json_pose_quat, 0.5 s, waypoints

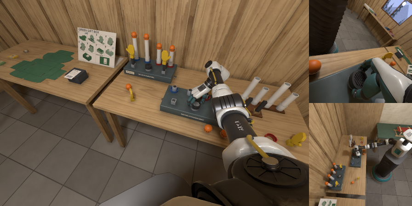R 447 -502 99, 0 0 -100, 15 99 0, 56, tips 15 10 125, 24 81 126, 7 80 126, -10 40 66, -22 39 60. Base. Head -25 48. Camera 66 -39 721, 60 -28 -75, -42 -91 0
{"arm": {"position": [0.447, -0.502, 0.099], "rotation": [0.002, -0.074, -0.997, 0.000], "gripper": 0.056, "thumb": [0.015, 0.010, 0.125], "index": [0.024, 0.081, 0.126], "middle": [0.007, 0.080, 0.126], "ring": [-0.010, 0.040, 0.066], "little": [-0.022, 0.039, 0.060]}, "base": [0.000, 0.000, 0.000], "head": [-0.435, 0.839]}

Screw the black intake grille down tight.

{"arm": {"position": [0.444, -0.503, 0.098], "rotation": [0.000, -0.308, -0.951, 0.003], "gripper": 0.038, "thumb": [0.016, 0.029, 0.121], "index": [0.023, 0.072, 0.124], "middle": [0.006, 0.070, 0.123], "ring": [-0.010, 0.040, 0.063], "little": [-0.021, 0.039, 0.057]}}
